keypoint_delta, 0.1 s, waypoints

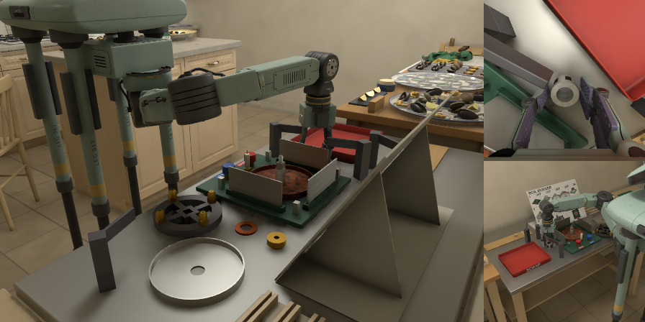R 191 416 973, 0 100 0, 99 0 15, 52. Base. Camera 445, -1 40 92, 100 2 0

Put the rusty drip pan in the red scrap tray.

R500476500500500501500500499 B500500500
